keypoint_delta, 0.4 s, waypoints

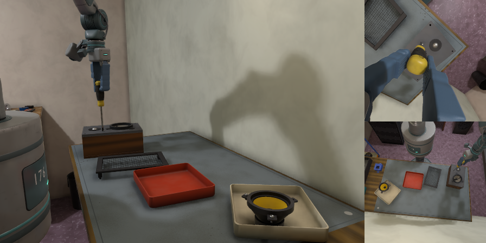R -317 83 1095, 0 100 0, -71 0 70, 30. Base. Camera 1140, 0 19 98, 100 2 0

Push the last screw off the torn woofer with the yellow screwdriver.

R504500502478500521520500479 B500500500
